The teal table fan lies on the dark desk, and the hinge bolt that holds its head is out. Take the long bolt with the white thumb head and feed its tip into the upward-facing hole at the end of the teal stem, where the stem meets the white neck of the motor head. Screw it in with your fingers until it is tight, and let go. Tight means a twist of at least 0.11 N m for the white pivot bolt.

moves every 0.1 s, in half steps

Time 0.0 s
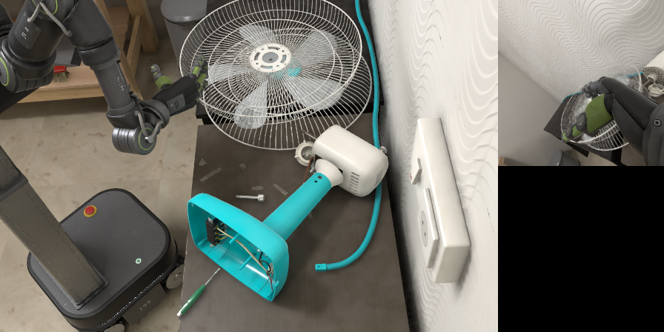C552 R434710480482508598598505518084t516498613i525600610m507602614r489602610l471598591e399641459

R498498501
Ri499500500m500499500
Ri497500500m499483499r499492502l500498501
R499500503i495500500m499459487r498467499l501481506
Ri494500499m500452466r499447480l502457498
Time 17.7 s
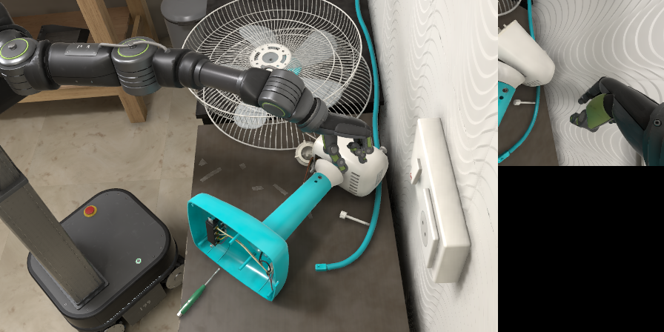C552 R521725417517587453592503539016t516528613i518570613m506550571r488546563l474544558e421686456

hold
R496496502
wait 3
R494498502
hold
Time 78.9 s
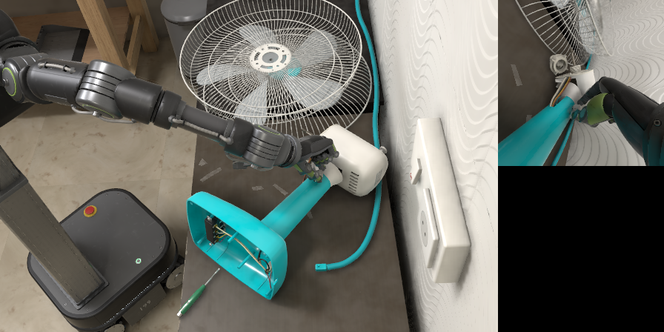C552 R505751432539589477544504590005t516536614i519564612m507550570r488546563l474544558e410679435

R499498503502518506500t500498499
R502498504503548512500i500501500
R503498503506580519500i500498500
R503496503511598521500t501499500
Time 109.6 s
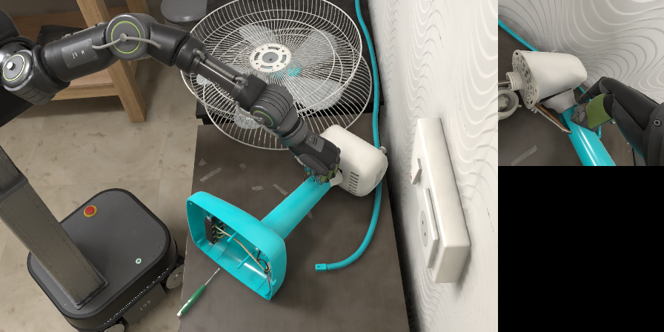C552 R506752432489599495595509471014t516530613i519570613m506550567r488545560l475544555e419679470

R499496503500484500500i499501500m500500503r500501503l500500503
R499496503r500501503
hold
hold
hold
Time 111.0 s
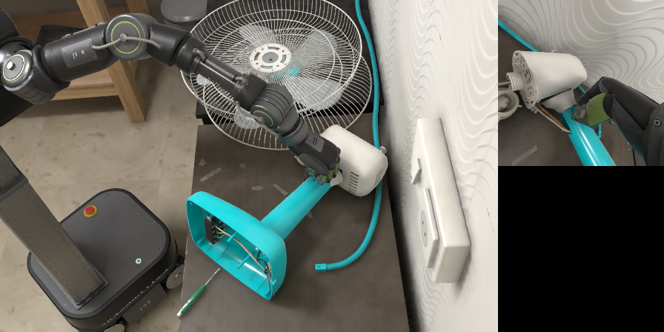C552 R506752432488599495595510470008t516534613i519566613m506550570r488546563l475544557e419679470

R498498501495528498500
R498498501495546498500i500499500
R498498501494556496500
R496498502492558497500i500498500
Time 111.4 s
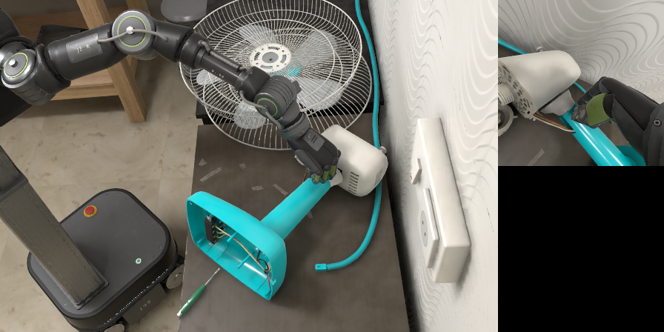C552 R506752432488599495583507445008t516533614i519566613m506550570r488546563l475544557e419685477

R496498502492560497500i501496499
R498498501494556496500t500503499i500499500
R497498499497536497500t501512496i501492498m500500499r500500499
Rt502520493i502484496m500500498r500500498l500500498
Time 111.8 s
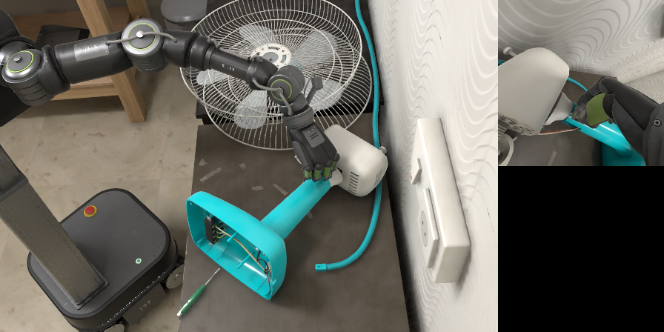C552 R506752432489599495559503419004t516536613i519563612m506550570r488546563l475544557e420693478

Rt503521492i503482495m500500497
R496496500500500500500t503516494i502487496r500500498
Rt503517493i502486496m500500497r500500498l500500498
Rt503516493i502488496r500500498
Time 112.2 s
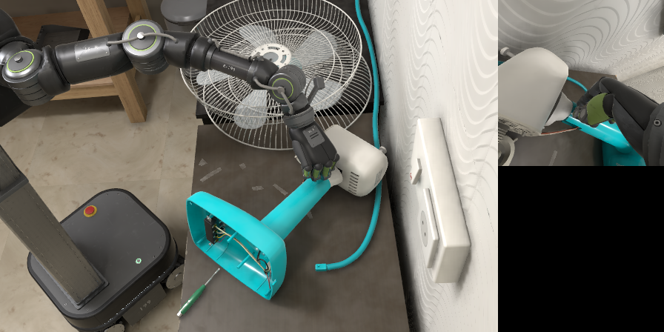C552 R506752432489599495558503419002t516538613i519562612m506550566r488546560l474544555e420694478

R496498500500502500500t501508497i501493498m500500499r500500499l500500499
R496498500500506500500t500499500i501500500m500500502r500500501l500500501
R496498500500494500500i500501500m500500502
R496498500504464500500t500499500i499502500
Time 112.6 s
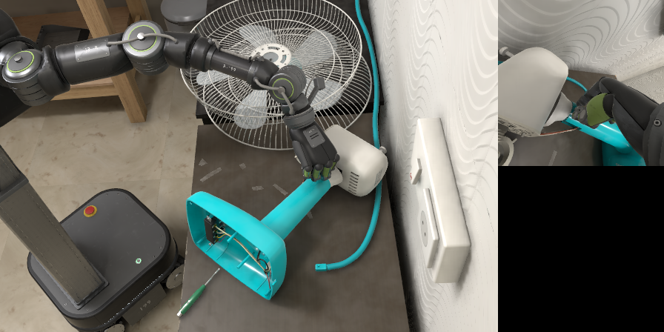C552 R506752432489599495560503420004t516535613i520561612m506550567r488546561l474544555e420694478

R496496502508442503500t500499500i499503501e494456507
R496498502508432503500t500498500i499504501
R497498499508430503500t500493500i499510501m500500501r500500501l500500501
R498498501508430503500t500493500i499508501m500500502r500500502l500500502
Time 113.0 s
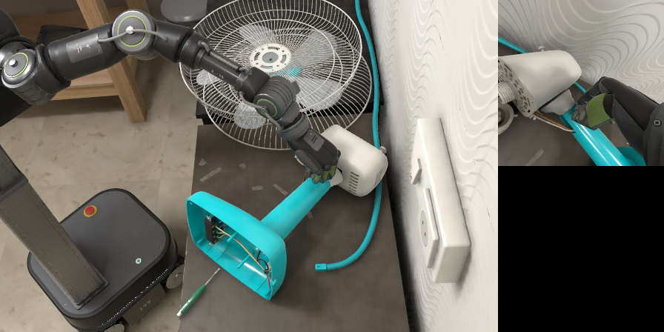C552 R506752432488599495589508456011t516531613i519567613m506550568r488546561l474544556e419683476

R498496501507444501500t500496500i499505500m500500502
R498496501504464500500t500499500m500500502r500500502
R498498501502484499500l500500501
R499498503500494500500
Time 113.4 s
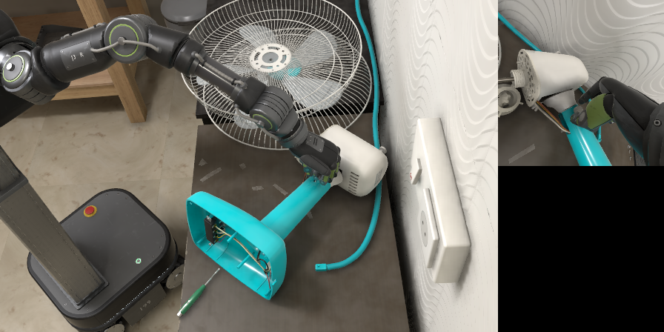C552 R506752432489599495597510478015t516529613i518570613m506550570r488546563l474544558e419678468

hold
hold
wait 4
R496498500
hold
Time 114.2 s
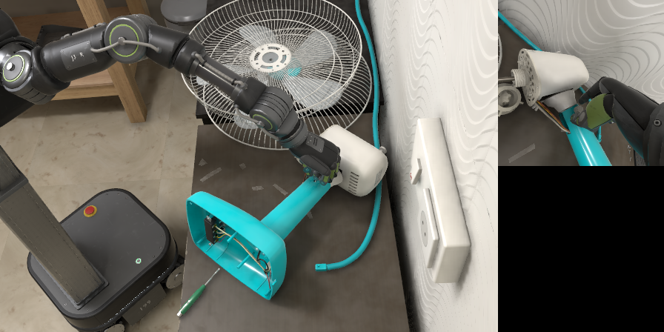C552 R506752432489599495597510478015t516529613i518571613m506550570r488546564l474544558e419678468

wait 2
R498496501500502500500t501502500i500503500
R501496502500506500500t500508500i500498500
R501498502498508501500t501510500i501494500
R498498501497508499500t500506500
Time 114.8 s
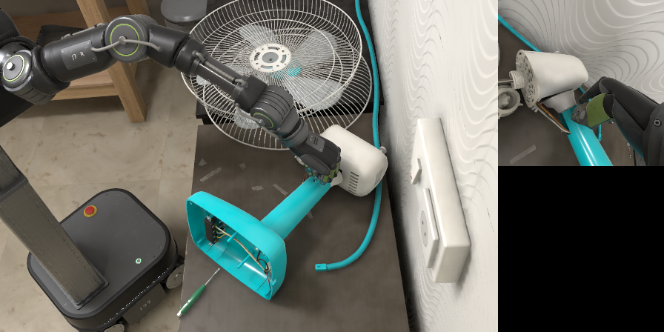C552 R506752432488599495596510475009t516534613i518570613m506550570r488546564l474544558e419679469

R497498499499506498500t500499500i501494499
R498498501499506498500
R498500501500508500500i500497500
R498498501498512501500i499502501
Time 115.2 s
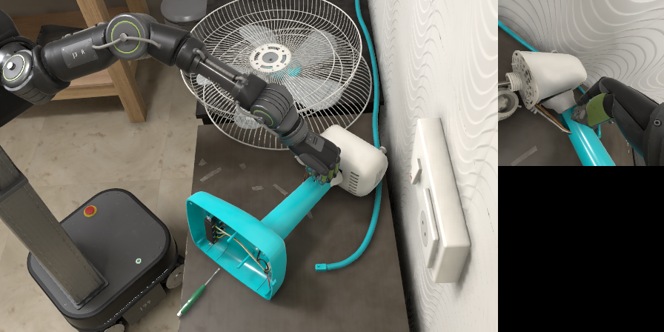C552 R506752432489599495595509470007t516533613i519563612m506550570r488546564l474544558e419679470

R498498501497528499500
R498496501494546496500i500498500
R496498502492556497500t501507498i501495499
R496498502492558497500t502517495i502487497m500500498r500500498l500500498
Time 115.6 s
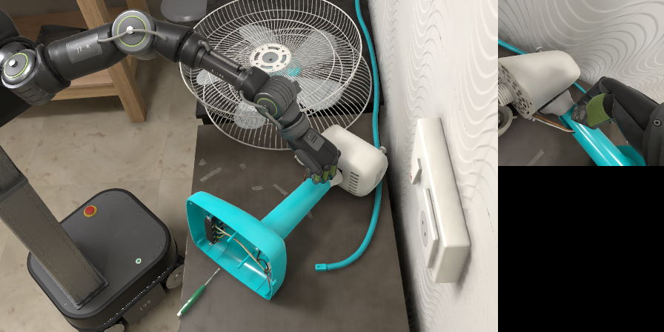C552 R506752432488599495583507445006t516534613i519563612m506550570r488546564l474544558e419685477

R498498501492558497500t503524490i503481493m500500497
R498498501494556496500t504523490i504479492r500500497
R498498501497538497500t505525490i500480492m500500497l500500498
Rt508519494i496489495r500500498
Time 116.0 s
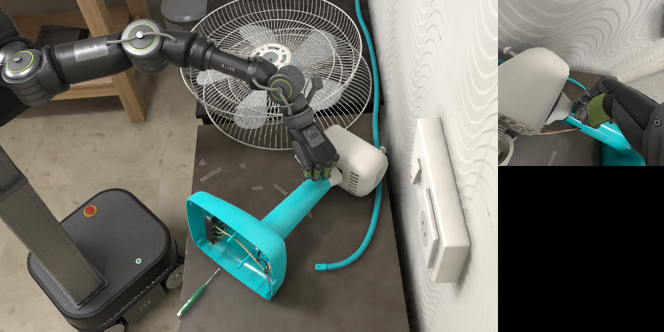C552 R506752432489599495559502419000t511538612i522557611m506550567r488546561l474544556e420694478

Rt510515496i499492497m500500497r500500498l501500498
Rt511512497i499495498r500500498l501500498
Rt507508499i498496499m500500498r500500498
R497498497500502500500t501504499i500497499r500500499
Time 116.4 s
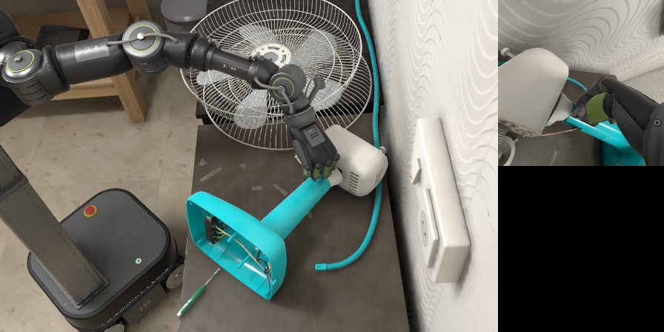C552 R506752432489599495558502418001t517538613i520561612m506550564r488546559l475544554e420694478

R495498498500506500500t495500499i501498499m500500501r500500501l499500501
R495498498500492500500t495499499i501499500
R495496498503464501500t496499499i501499500e496476517
R495496498508442503500t498499499i501500500
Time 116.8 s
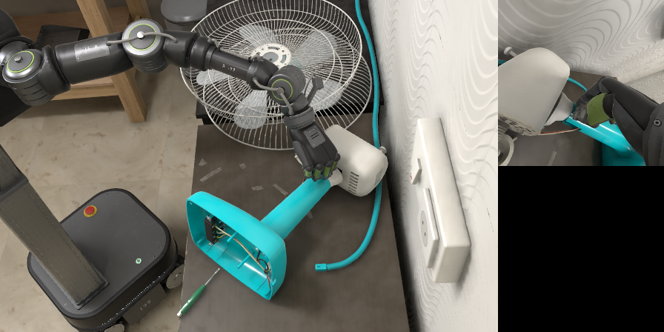C552 R506752432488599495564503423004t514535613i521562612m506550565r488546559l474544554e420692479

R495496498508432503500t499498499i501501500
R497498499508430503500t501493500i500509501m500500502r500500502l500500502
R498498501508430503500t502492500i498512501m500500504r500500503l500500503
R499498503507442501500t503494500i497513501m500500504
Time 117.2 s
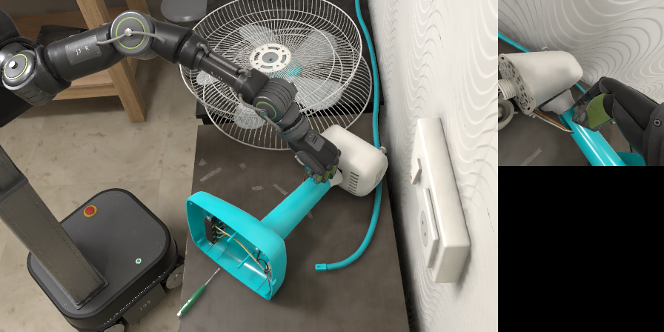C552 R506752432488599494589508456009t513531613i521564613m506550566r488546560l474544555e419681473

R499498503504464500500t502499500i497507500m500500503r500500502l500500502
R497498503502484499500i498503500m500500502
Rt501502501i499501500
hold
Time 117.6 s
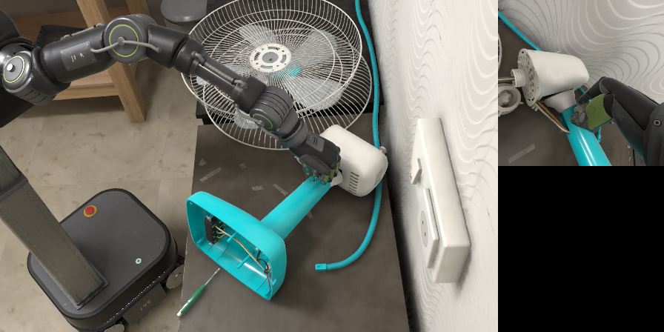C552 R506752432489599494597510478015t515528613i519569613m506550570r488546563l474544558e419678468

Rr500500501
hold
Rt500504500i500497500
R497498499500502500500t500506500i500495500
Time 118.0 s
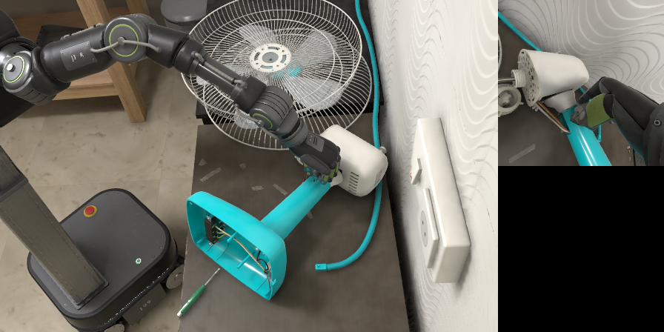C552 R506752432489599494597510478014t516530614i518570613m506550570r488546564l474544558e419678468

R499498498500506500500t500506500
R499498498500508500500t500506500i501495500
R498498501500508500500t500502499i500499500
R498498501500506500500t501508497i501494499r500500499
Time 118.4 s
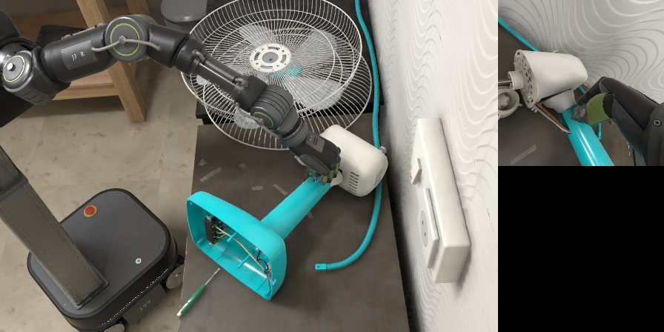C552 R506752432488599495596510473006t516535614i519564612m506550570r488546564l474544558e419679469

R498498501497506499500t502516494i502487497m500500498r500500498l500500498
R498496501497508499500t502518493i502485496m500500497l501500498
R498496501497510499500t502519493i502486496r500500498
R498496501497528499500t503517493i502488496m500500497r500500498l501500498
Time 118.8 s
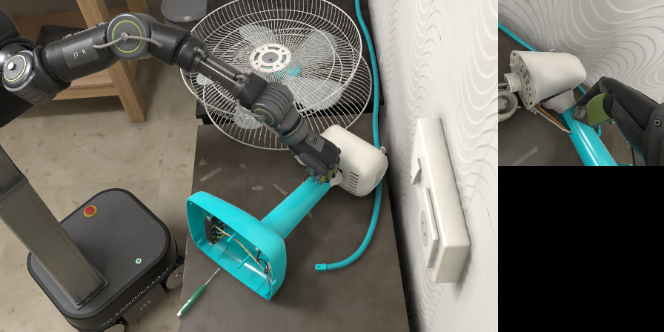C552 R506752432488599495594509466003t515536613i519560612m506550568r488546561l475544556e419680471

R497496499495546498500t503512496i501493498r500500498
R497498499492556497500t503507498i500498500m500500497r500500498l500500498
R496496502492558497500t503506498i500501500r500500498l500500498
R496496502494560496500t502505499i499502501m500500498r500500498
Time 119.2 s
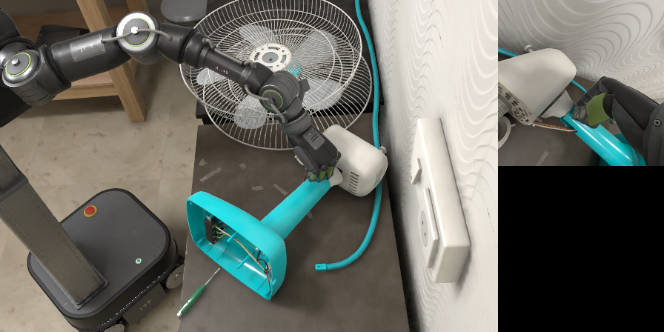C552 R506752432488599495574505433004t516535613i520562612m506550565r488546559l475544553e420687478

R497498499494556496500t502506498i499500500r499501499l499501499
R497498499497538497500t502508498i500496499r499501499
R497498499497516499500t503512496i502490497
Rt503518493i502484495m500500499r500501499
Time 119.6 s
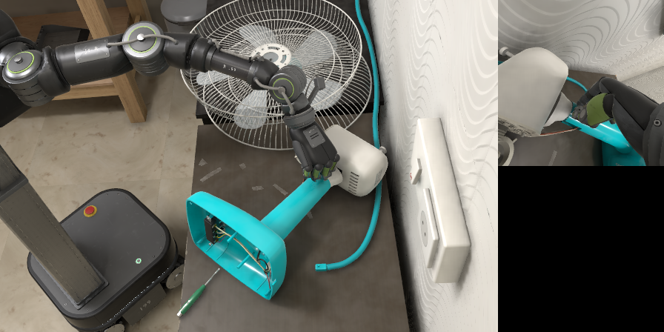C552 R506752432488599495558502418003t516537613i519562612m506550564r488547558l474545553e420694477

Rt504520492i503483495r500501498l500500499
Rt504521491m500500498
R496496500500502500500t502511497i501492498m500500499r500500499
R496496500499506498500t500499500i499501500m500500501r500500501l500500501
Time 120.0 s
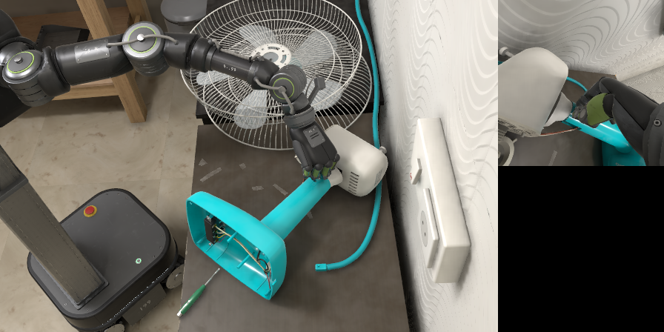C552 R506752432488599495557503418002t516537613i521560612m506550562r488548556l474545552e420694477

R496498500502492499500t500499500i499502500l500500501
R496498500505464502500t500498500i499503501e498478512
R496496500508442503500t500498500i499504501r500499501
R496496502508432503500t500498500
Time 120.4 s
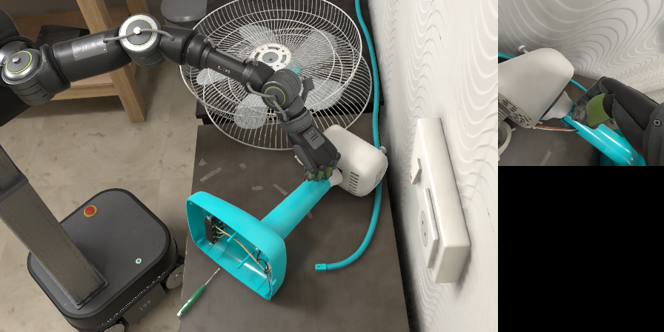C552 R506752432488599495576506436007t516534613i519564613m506550564r488547558l474545553e420690479

R498498501508430503500t500496499i499504500
R498498501507430501500t500497500i499504501m500500502r500500501l500500501
R498498501507442501500i499505500m500500504r500500502l500499503
R498498501504464500500i499505500m500500505
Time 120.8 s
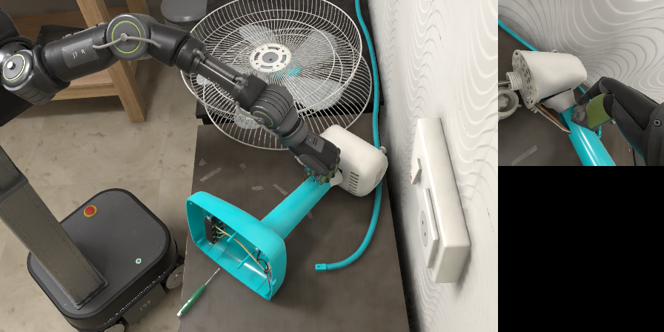C552 R506752432488599495596510474012t515530613i518567613m506550566r488547559l474544555e419679470

R498496501500484500500t501499500m500500502l500499503
Rm500500502r500499504l500500503
Ri500502500m500500502
R498498501
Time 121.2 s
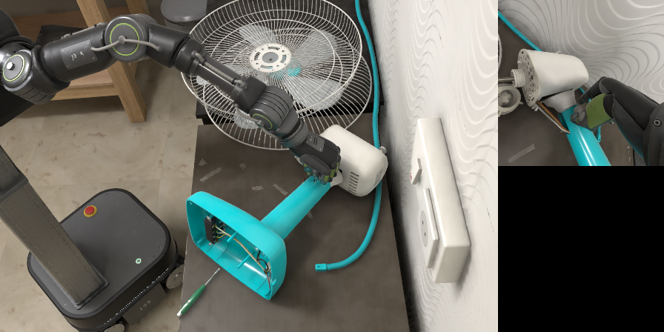C552 R506752432489599494597510478014t516530613i518570613m506550570r488546563l474544558e419678468

Rm500500502
Ri499503500
R498498501500502500500t500505500i500500501
R498498501500504500500t500510500i500497500
R498498501500506500500i501495500
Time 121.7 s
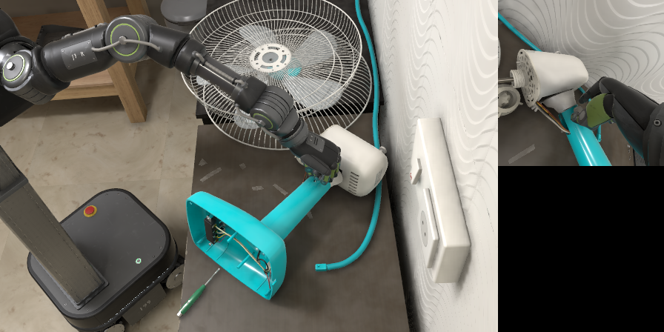C552 R506752432489599495597510477013t516532613i518572613m506550571r488546564l474544558e419679468

R498498501500508500500t500500501i501493499
R498498501500508500500t500498500i501494500
R498500501499506498500t500502499i500499500
R498498501499506498500t501511497i500499500m500500499r500500499l501500499
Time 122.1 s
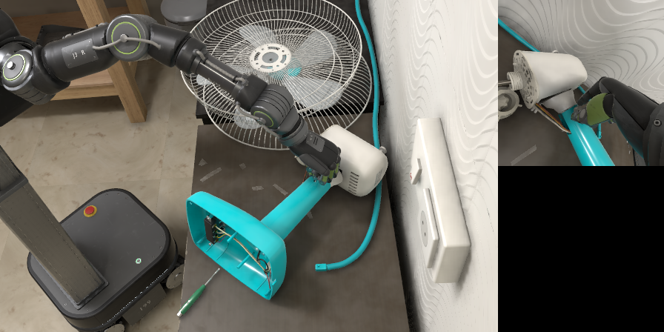C552 R506752432488599495595510472008t516534614i519565613m506550571r488546564l474544558e419679470

R498498501498508501500t502520493i501492498m500500497r500500498l501500498
R498498501497520499500t504527489i503483495
R500498500495540498500i503484495m500500497r500500498l500500498
R500496500492554497500t504525489i502484495m500500497r500500498l500500498
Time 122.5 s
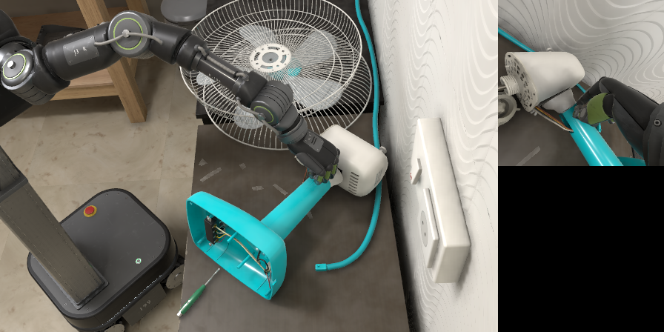C552 R505752432488599496590509457002t515539613i520563612m506550568r488546562l474544556e419682474

R501496502492558497500r500500498
R500498500492560497500t506524489m500500497r500500498l500500498
R499496498492560497500r500500498
R498496496494546496500t509524489m500500498r500500498l500500498
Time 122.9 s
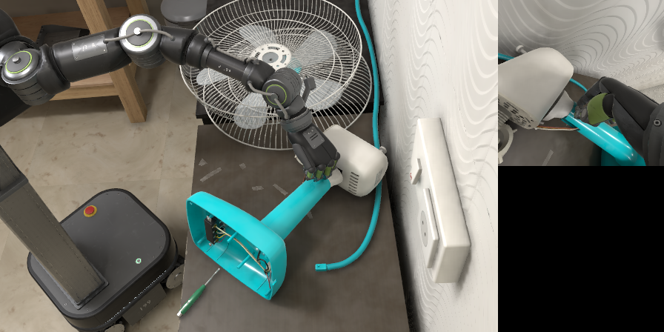C552 R506752432488599495569505428001t512539613i519563612m506550565r488546559l474544554e420692479

R498496496497522497500m500500498r500500498
hold
Rt510525489m500500498r500500498l500501499
hold
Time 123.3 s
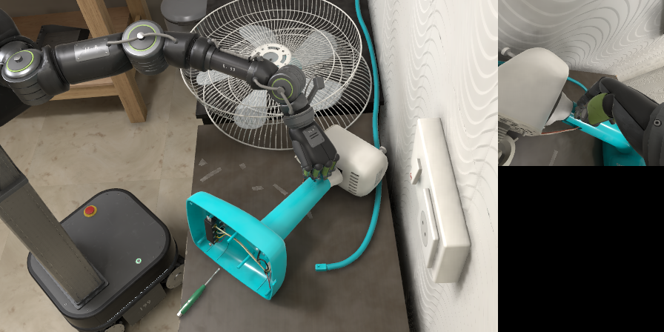C552 R506752432489599495558503419001t512539613i519562612m506550562r488546557l474544552e420694478

R497496497498502501500t508518493i502489497l500500499
R497496497498506501500t502505498i500497499m500500501r500500501l500499500
R497496497500502500500t500499500i500501500
R497498497503478501500t500499500l500500501
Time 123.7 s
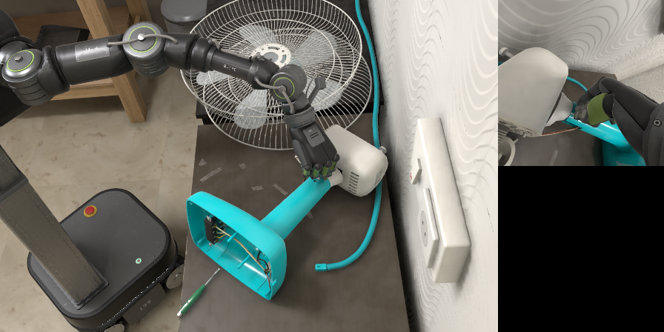C552 R506752432488599495557503418004t512537613i519563612m506550562r488546557l474544552e420694477

R497496499505450502500t500499500i499502501e496466512
R497496499508434503500t500499499i499503500
R497498499508430503500t501493500i499506501m500500502r500500501l500500501
R498498501508430503500t503493500m500500504r500500503
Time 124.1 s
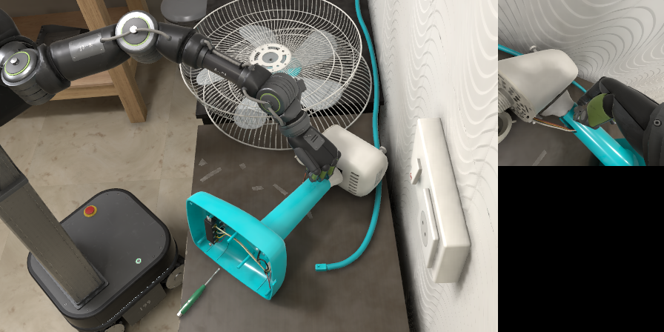C552 R506752432488599495581507442006t512535613i519564612m506550563r488546558l474544552e420685477

R499498503507436501500t503494500m500500505r500500503l500500501
R498496501504456500500t503498500m500500505r500500503l501498503
R496498502503478501500t502500500m500500504r500500503l500500504
R496498502501492502500i500501500r500500503l500500504
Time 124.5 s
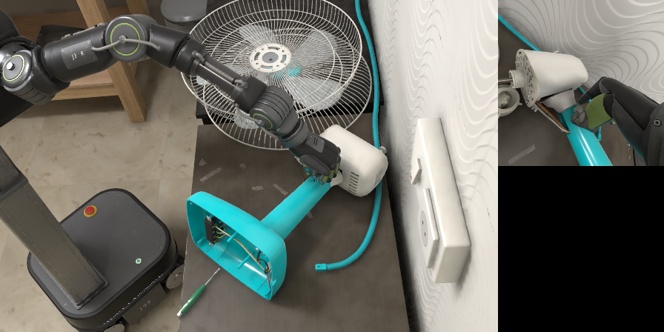C552 R506752432489599495597510477015t516529613i518570613m506550569r488546561l474543555e419679468

R498498501
Rt500501500
hold
Rt500500501i500499500
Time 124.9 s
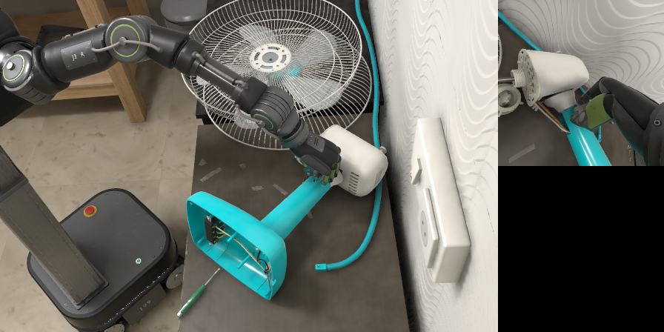C552 R506752432488599495597511478014t516530613i518569613m506550570r488546563l474544558e419679468

R496496502499502498500t500505500i501494499
R496496502499504498500t500510500
R498496501499506498500t500506500
R498498501500508500500t500505500i500501500
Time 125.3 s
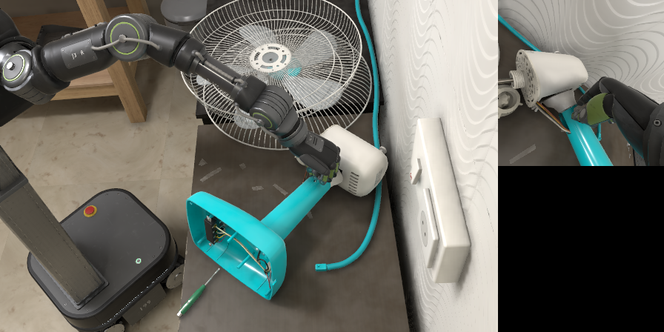C552 R506752432489599495596510475006t516535614i519563612m506550570r488546563l474544558e419678469

R498498501500508500500t500502499i499505501
R498498501497506499500t501510497i500498500m500500499r500500499l500500499
R498500501497506499500t502513496i501493499m500500497r500500497l501500498
R500498500499508498500t502515495i502489498
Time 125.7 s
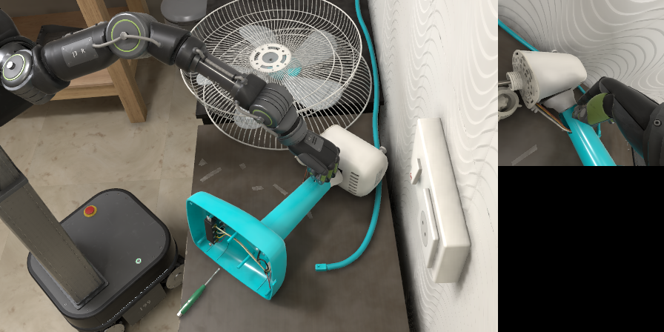C552 R505752432489599495595509470004t516537613i519564613m506550569r488546562l474544557e419679471

R500498500497520499500t502516494i502490498m500500497l501500498
R500498500495540498500t502518493i501488497m500500497r500500498l500500498
R500498500495540498500t503519492r500500498l500500498
Rt504520492i501488497m500500497r500500498l500500498
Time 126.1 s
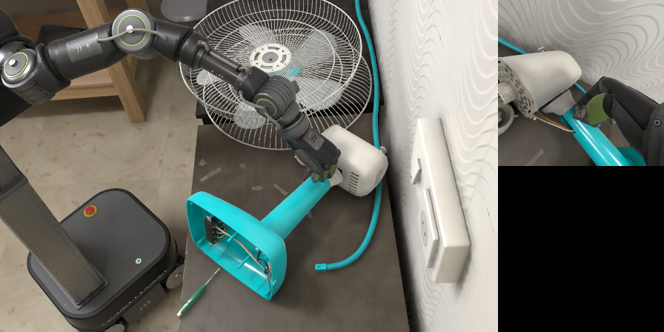C552 R506752432489599495587507451002t514538613i519562612m506550565r488546560l475544554e419683476

Rt506518492i502489497r500500498l500500498
R497498499t506517494i501491498m500500498r500500498
Rt506515494i501493498m500500498r500500498l500500498
Rt506517494i501492498m500500498
